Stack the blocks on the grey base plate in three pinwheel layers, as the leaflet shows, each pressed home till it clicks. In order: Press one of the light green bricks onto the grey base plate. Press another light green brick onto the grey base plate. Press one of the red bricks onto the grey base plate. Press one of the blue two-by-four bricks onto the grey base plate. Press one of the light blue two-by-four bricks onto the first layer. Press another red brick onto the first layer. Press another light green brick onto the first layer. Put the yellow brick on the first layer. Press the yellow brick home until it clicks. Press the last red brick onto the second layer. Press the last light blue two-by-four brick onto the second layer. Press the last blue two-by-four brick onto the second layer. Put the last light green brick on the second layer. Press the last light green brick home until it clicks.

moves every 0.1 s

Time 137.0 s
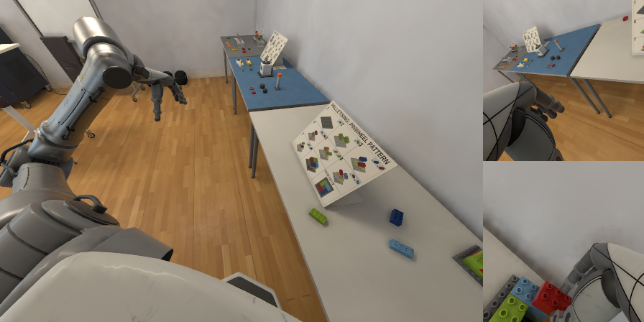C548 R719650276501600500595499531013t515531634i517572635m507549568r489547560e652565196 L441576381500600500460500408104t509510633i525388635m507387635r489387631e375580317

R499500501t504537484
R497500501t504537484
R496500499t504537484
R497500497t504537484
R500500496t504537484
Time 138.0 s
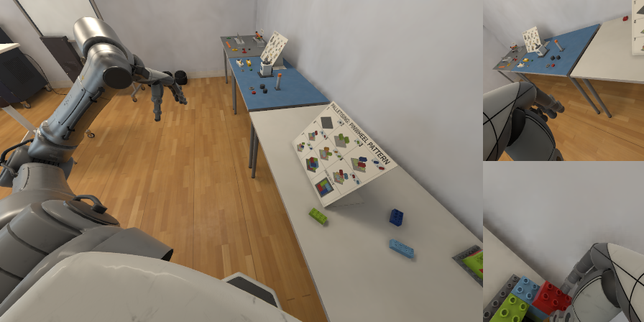C548 R719650276501600500595499531013t515531634i516572635m507549568r489547560e653566197 L442576381500600500460500408104t509510633i525388635m507387635r489387631e376581317

R499514500t504537484
R499515500t504538484
Rt504537484
R499512500t504538484
Rt504538484
Rt504538483
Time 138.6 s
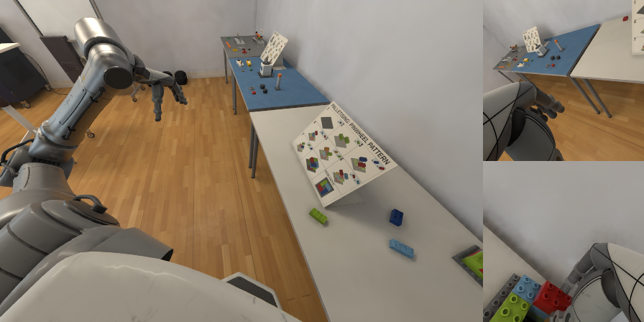C548 R720651276502600500595498531013t515531634i516571635m507549568r489547560e653567197 L442576381500600500460500408104t509510633i525388635m507387635r489387631e376581318

R499508499t502520494i503481494
R499502499t500500501i500499500
R499500499t500499500i500501500
R499499499
Rt500500499
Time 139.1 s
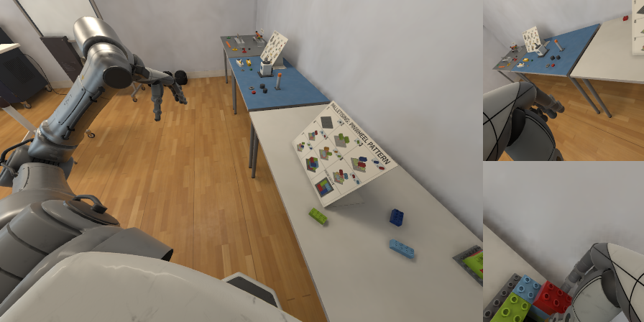C548 R718651276501600500595499531017t515528634i516574635m507549568r489547560e652566196 L441576381500600500460500408104t509510633i525388635m507387635r489387631e375580317

Ri500501500
Rt499496500i500504500m500500501
R500497500t498490500i500509500m500499506r500498505
R499493500t498489500i500511500m500498508
R499486500t499493500i500506500m500498508r500499506e501488499
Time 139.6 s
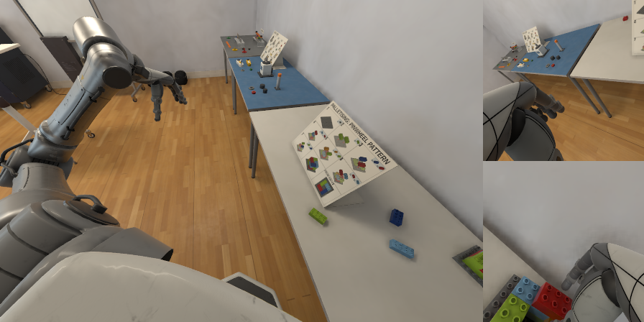C548 R718650276501600500595499531031t513519634i516584635m507547574r489545565e652565196 L441576381500600500460500408104t509510633i525388635m507387635r489387631e375580317

R491479501500497500500t500498500i500501500m499500506r500499506
R480475504500494501500m499500504r500499505
R466479508500491501500r500499504
R455488510500488500500m500500502r500499502
R448496511500486500500
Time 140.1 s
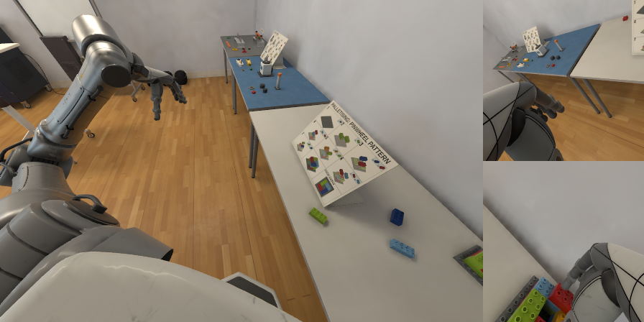C548 R704640279501600500590499544031t513518634i516584635m506547580r489544571e652555192 L441575381500600500460500408104t509510633i525388635m507387635r489387631e375580317

R446499512500486501500
R446500513500486501500
R446501513500486501500
R446500513500486501500
R446500513500486501500e500502501
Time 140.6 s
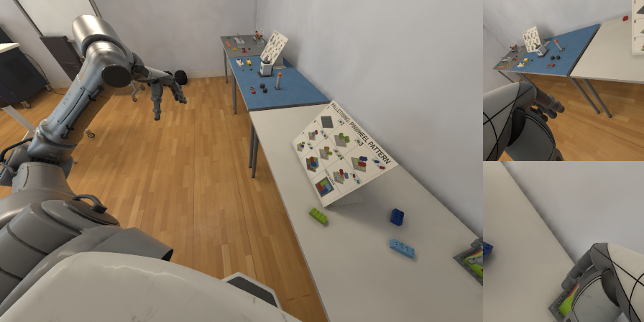C548 R677640286502600500577499564031t513518634i516584635m506547580r489543571e651553188 L441575381500600500460500408104t509510633i525388635m507387635r489387631e375580317

R447502513500485501500e501504504
R448505513500485502500
R452514512500486502500
R458525510501487501500
R467529508501489501500
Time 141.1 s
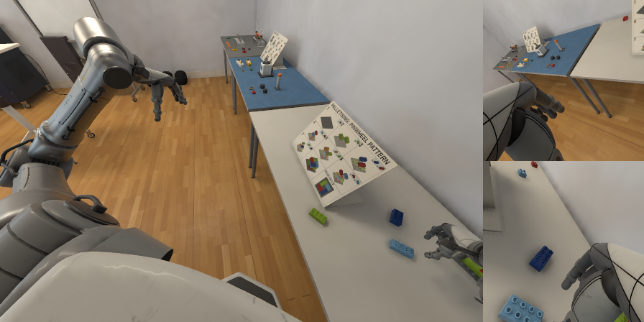C548 R653648292501600500559500581031t513518634i516584635m506547580r489543571e651561190 L442576381500600500460500408104t509510633i525388635m507387635r489387631e375581317

R477524504500492501500
R488514502500495500500
R495506500
hold
hold
hold
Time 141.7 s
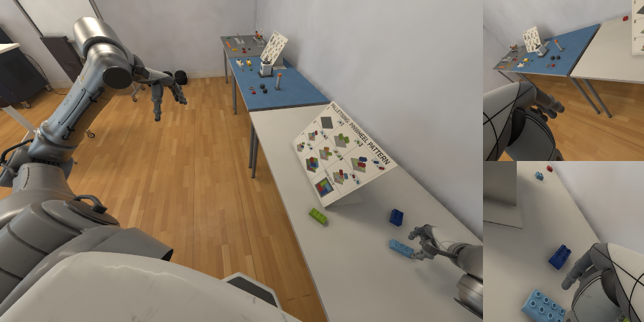C548 R648654293500600500554500584031t513518634i516584635m506547580r489543571e651568191 L442576381500600500460500408104t509510633i525388635m507387635r489387631e375580317

R498504500500501500500t500503500i500497500
R497509501500502500500t500504500i500496500
R496514501500503501500t501516497i502484497m500500497r500500498
R498515500t500501500i500499500m500501500r500500501
R498514499t500507499i500493499m500500499r500500499
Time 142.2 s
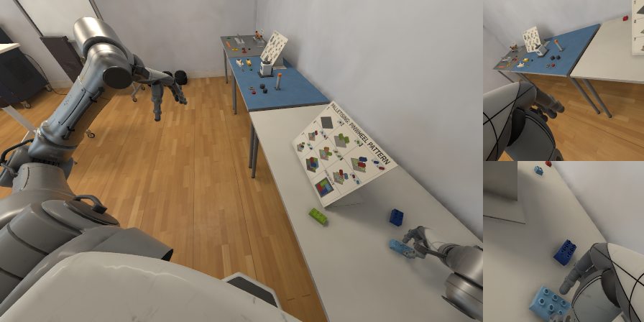C548 R647660294500600500556500583019t515526633i517575634m507547579r489543571e650574192 L442576381500600500460500408104t509510633i525388635m507387635r489387631e375580317

R499510499t499494501i499506501m500500502r500500501
R499505499i499503501
hold
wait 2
Rt500504500i500496500
Rt501507501i500493500
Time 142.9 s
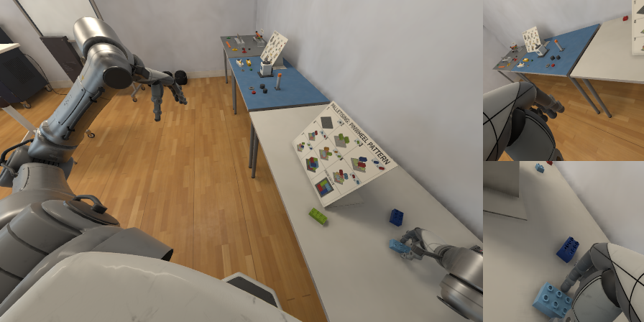C548 R647662294500600500556500583024t514523634i516579636m507547580r489543571e649576192 L442576381500600500460500408104t509510633i525388635m507387635r489387631e375580317

Rt501510501i500490500
Rt502511500i501489500
Rt500506498i501493498
Rt502520493i504479493m500500497r500500497
Rt504533486i506467485
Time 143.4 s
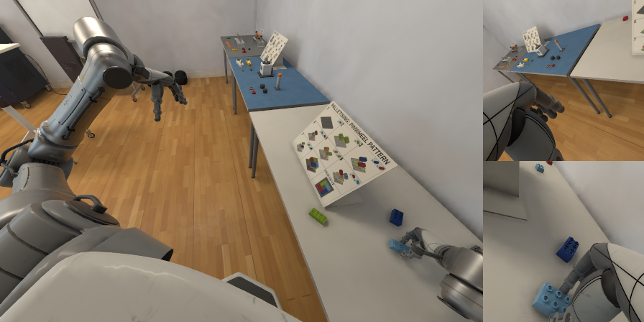C548 R647662294500600500556500583014t515529634i517571635m507547579r489543570e649576192 L442576381500600500460500408104t509510633i525388635m507387635r489387631e375580317

Rt504538483i506464483m500500496r500500497
R501495499t505539484i507463483m500500497r500500497
R502486498500501500500t504538484m500500497r500500497
R510475496500504499500t504538484m500500497r500500497
R521465493500509500500t504539483m500500497r500501497
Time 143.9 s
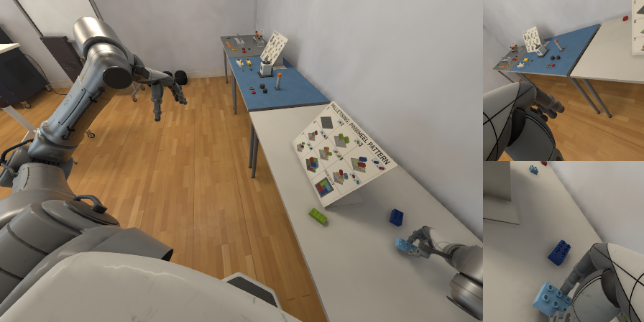C548 R650655293500600500560500580013t515530634i516571635m507547574r489543565e650572192 L442576381500600500460500408104t509510633i525388635m507387635r489387631e375580317

R531461491500513500500t504539483m500500497r500501497e505463495
R537461489500515500500t504538483m500500497r500501497e504460496
R542469487500516500500t504538484m500500497r500501497e502468497
R548480485500516499500t504538484m500500497e501478498
R552491484500517499500t504538484m500501498r500501499
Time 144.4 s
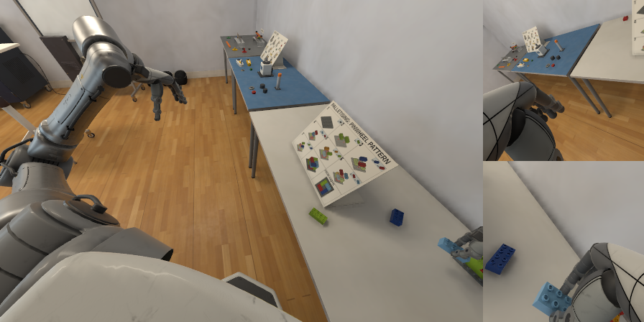C548 R669640288500600500577500564013t515530634i516571635m507547570r489545561e651555189 L442575381500600500460500408104t509510633i525388635m507387635r489387631e375580317

R554497484500517500500t504538484m500501498r500502499
R554498484500518500500t504538484m500501499
R554498484500518499500t504538484
R546502486500516499500t504538484
R533509489500512500500t504538484
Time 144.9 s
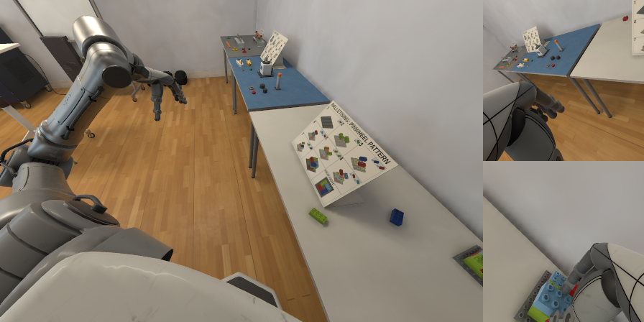C548 R697640280499600501593501536013t515530634i516571635m507548568r489547560e652554190 L441575381500600500460500408104t509510633i525388635m507387635r489387631e375580317

R519515493500507500500t504538484
R507519497500503499500t504538484
R501517499t504538484
R499511499t504538484
Rt504538484
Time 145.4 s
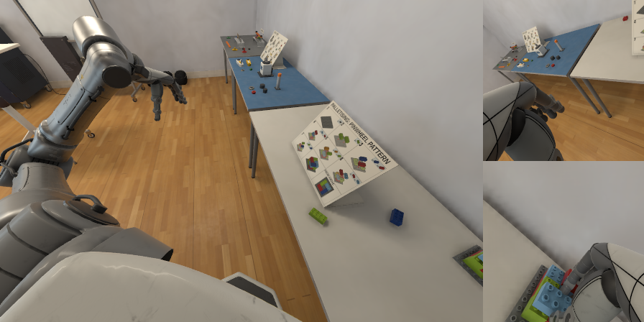C548 R701648279499600501595500531013t515530634i516571635m507548568r489547560e651561192 L441575381500600500460500408104t509510633i525388635m507387635r489387631e375580317

Rt504538484
R499499500t504538484
Rt504538484
Rt503538484
Rt503538484
Rt503538484
Rt503538484
Rt503538484
Rt503538484
Rt503538484
Rt503538484
R499499499t503538484
R499501499t503538484
R499503498499500499500t503538484
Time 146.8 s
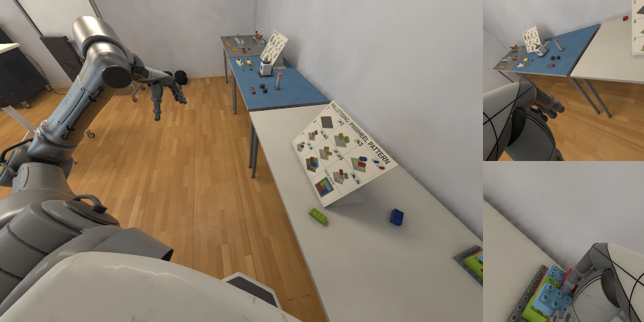C548 R701648279500600501595500532013t515530634i516571635m507548568r489547560e652562192 L441575381500600500460500408104t509510633i525388635m507387635r489387631e375580317

R500504498t503538484
R501503499t503538484
R500501501t503538484
R498500501t503538484
R496500500t503538484
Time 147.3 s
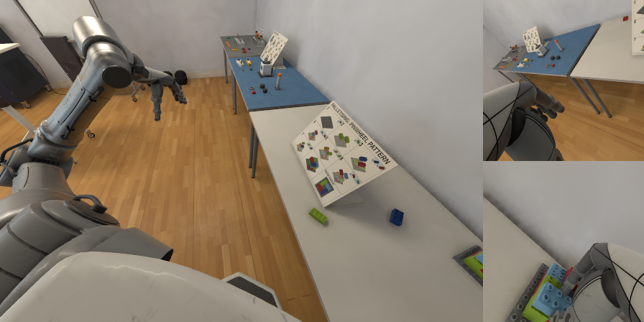C548 R701649279500600500595500531013t515530634i516571635m507548568r489547560e652563192 L442575381500600500460500408104t509510633i525388635m507387635r489387631e375580317

R496500498t503538484e501496501
R498500496t503538484e501497501
R501500496t503538484
R501502498t503538484
R501504500t503538484
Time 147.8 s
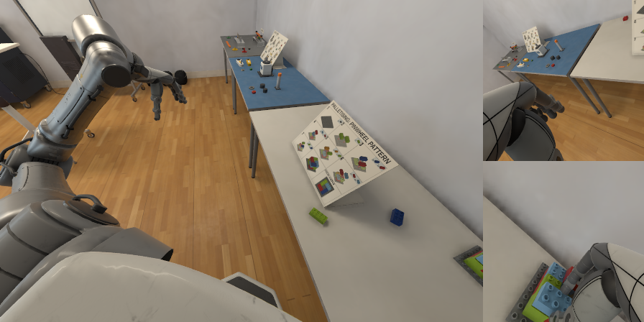C548 R701649278501600500595500532014t515530634i516571635m507548568r489547560e652562192 L442575381500600500460500408104t509510633i525388635m507387635r489387631e375580317

R500507501t503538484i507463483
R500510501t503538484
R500513500t503538484
R500515500t503538484
Rt505538484
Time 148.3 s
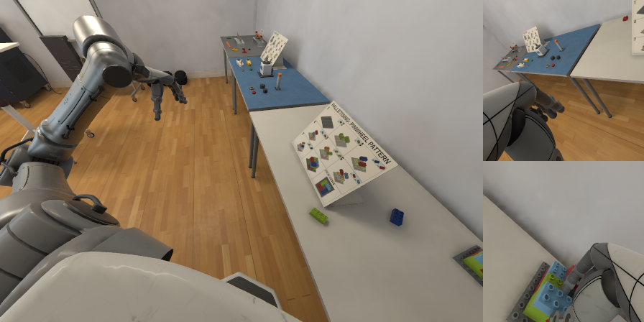C548 R702651279501600500595499531014t515530634i516570635m507548568r489547560e653564193 L442575381500600500460500408104t509510633i525388635m507387635r489387631e376580318

Rt505539483
Rt505539483
Rt505539483
Rt503530489i505472489
R499505500t501511498i502490498
R499500500t500499500i499500500
R499499500i499500500
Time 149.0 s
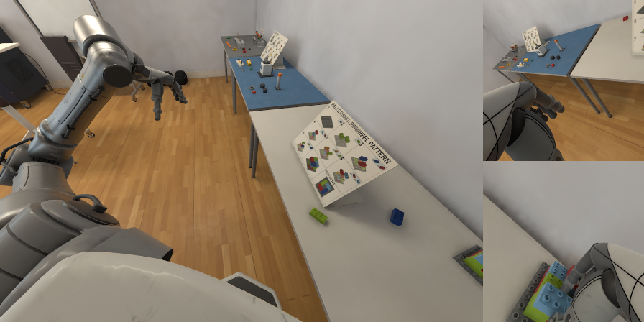C548 R701650279501600500595500531017t515528634i516572635m507548568r489547560e652563193 L442575381500600500460500408104t509510633i525388635m507387635r489387631e375580318

R499499499i500501500
R499498498500500500500t500500499
R499498499t500498500i500503500
Rt499493500i500507500m500499504r500498503
R500497500t499491500i500511500m500499507r500497507
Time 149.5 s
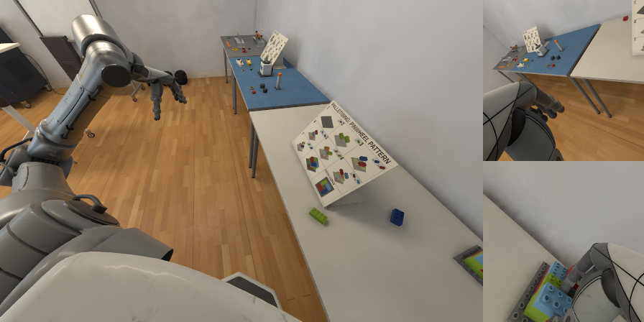C548 R701650279500600499595500531023t514523634i516577635m507548570r489546562e652563192 L441575381500600500460500408104t509510633i525388635m507387635r489387631e375580317

R499489499t499493500i500508500m500498508r500497507
R498481500500499500500i500503500m500500507r500498507
R496478503500493500500t500499500m500500505
R493478507500487500500r500500503
R490484510500484500500m500500502
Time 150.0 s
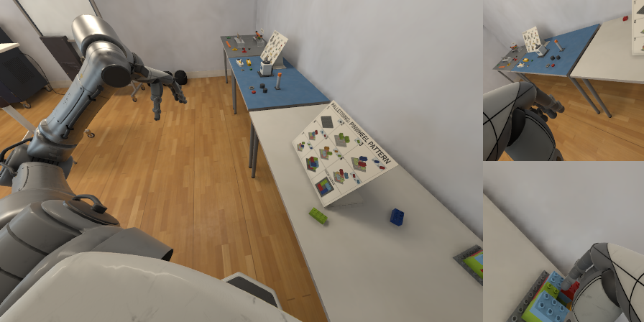C548 R699641281501600499591500542031t513518634i517583635m507547579r489543570e652557191 L441575381500600500460500408104t509510633i525388635m507387635r489387631e375580317

R488491512500481500500r500500501
R486497513500480500500r500500501
R486498514501480501500
R486499515501480501500
R486499515501480500500
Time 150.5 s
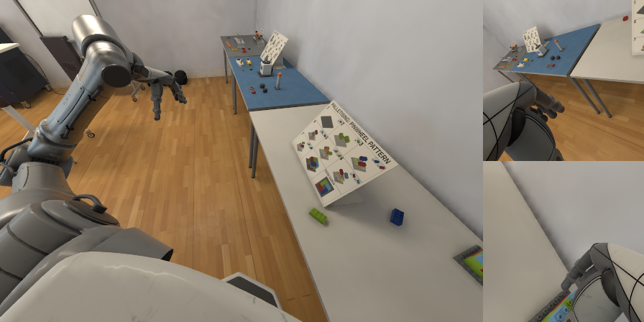C548 R692640288501600500570500571031t513518634i517583635m507547580r489543571e652554191 L441575381500600500460500408104t509510633i525388635m507387635r489387631e375580317

R485499515500480500500
R485499514500480500500
R486499514501480501500
R486499514501480501500
R486498515500480500500
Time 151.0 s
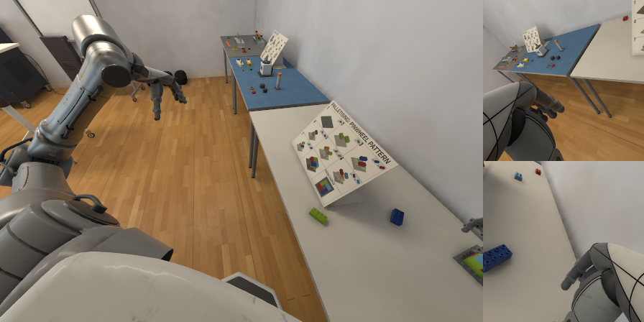C548 R685640296500600500541500591031t513518634i517583635m507547580r489543571e653553195 L441575381500600500460500408104t509510633i525388635m507387635r489387631e375580317

R486499516500480500500e504495516
R487499517500480500500e504494519
R487498517500480500500e504496519
R487498516500480500500
R487500516500480500500
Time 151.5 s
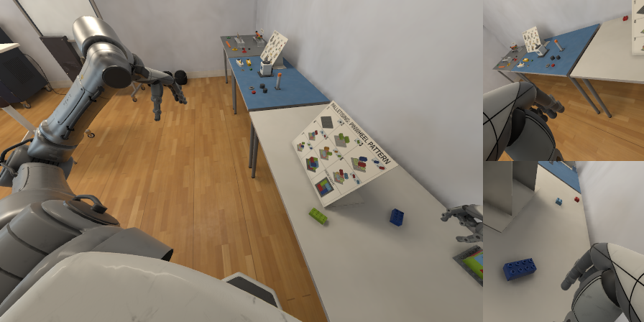C548 R679641305501600500506500600031t513518634i517583635m507547580r489543571e654551203 L441576381500600500460500408104t509510633i525388635m507387635r489387631e375580317

R488499517500480500500
R487499517500480501500
R487498517500480501500
R486499517500479500500
R487500516500479500500
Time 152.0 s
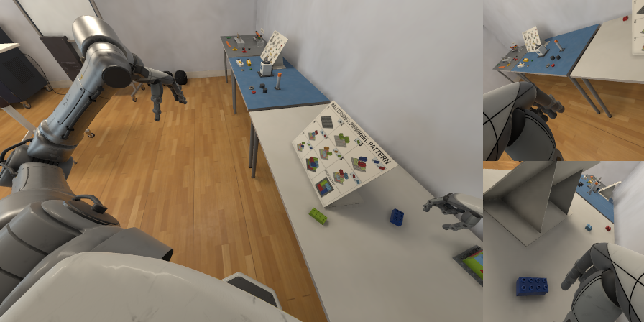C548 R672641314500600501470499596031t513518634i516583635m507547580r489543571e655557212 L441575381500600500460500408104t509510633i525388635m507387635r489387631e375580317

R488503515499480500500
R489507514499480500500
R489511512500480500500
R489514511500480500500
R490515511500480500500
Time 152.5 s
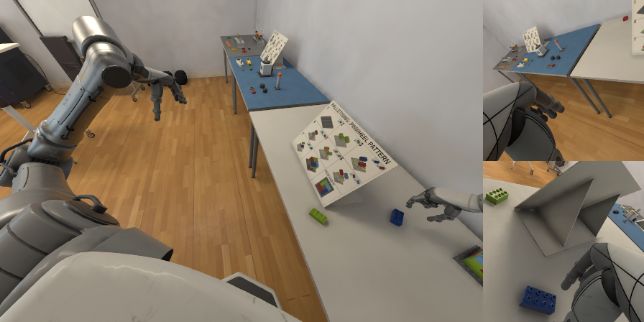C548 R667646321500600500439500579031t513518634i516583635m507547580r489543571e654567224 L441575381500600500460500408104t509510633i525388635m507387635r489387631e375580317

R490515511500480500500
R490514510500481500500
R492512507500486499500
R495510504500491499500
R498505501
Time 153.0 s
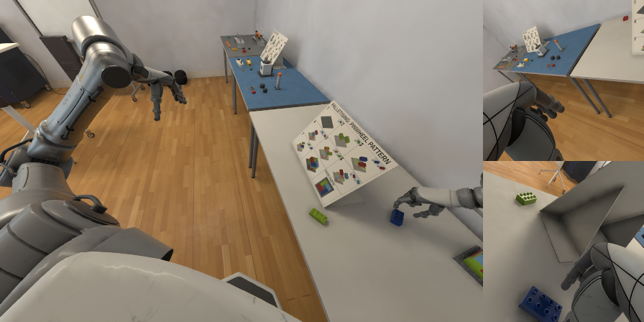C548 R663653325500600501421500561031t513518634i516583635m507547580r489543571e651575236 L441575381500600500460500408104t509510633i525388635m507387635r489387631e375580317

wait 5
R500499499
hold
R500499499
hold
hold
R499504499499501500500t501503500i500497500
R499509499499502500500t500504500i500496500e498503506
